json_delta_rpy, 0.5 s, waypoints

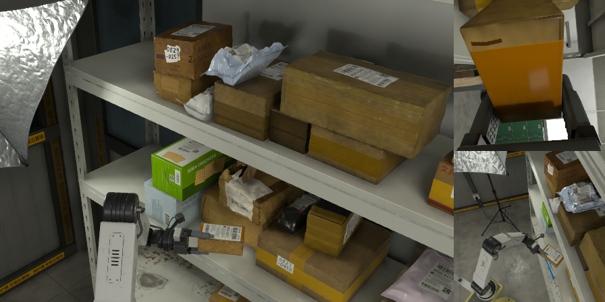R 477 -229 1153, -19 -98 0, 0 0 100, 50. Camera -692 -165 2135, 87 -9 -49, -8 -100 3

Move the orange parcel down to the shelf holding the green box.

{"arm": {"position": {"x": 15.9, "y": -11.1, "z": -55.9}, "rotation": {"roll": 0.0, "pitch": -0.1, "yaw": 0.6}, "grip": 0.69}}
